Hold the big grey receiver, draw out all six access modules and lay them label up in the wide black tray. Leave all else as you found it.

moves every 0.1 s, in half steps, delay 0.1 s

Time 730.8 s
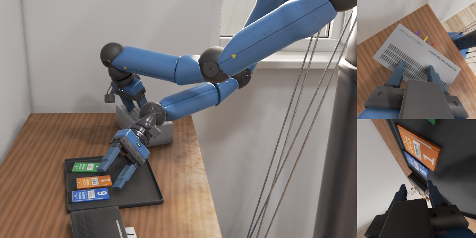C523 R461655518457543421554583516055e548616613 L471650614530589536577500436060e526594561

R553480570508488526500
R553480580512486528500
R552482585515486528500
R550484588517486524500
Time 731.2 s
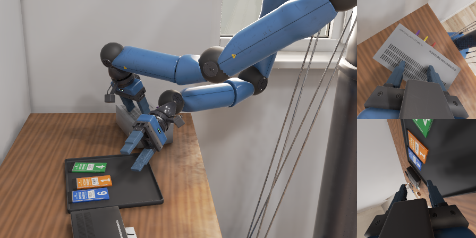C523 R474650535456542421534590528044e565625627 L471650614529589535577500436060e525594561

R548484591522484524500
R544486593525484523500
R543488595529484521500
R541488596532484521500
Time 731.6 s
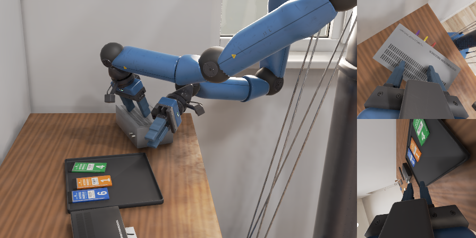C523 R486646556457549424514586548020e580628638 L471650614529589535577500436060e525594561

R537490599533484519500
R536494600534484517500
R532500602536484519500
R528506604539484518500
